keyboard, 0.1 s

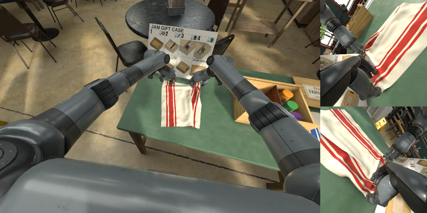R 244 624 551, 18 96 23, -98 14 16, 36, tips 17 20 124, 26 73 125, 6 73 124, -13 40 67. L 42 621 581, -10 96 28, -98 -14 11, 36, tips 17 -21 124, 26 -74 125, 6 -73 124, -13 -40 66. Base. Head 8 58. Camera 666, 0 85 53, 100 0 0

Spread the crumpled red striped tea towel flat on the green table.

R> a1 r6 s16 k1 q1 j1 x1 L> d1 r5 s19 k1 x1
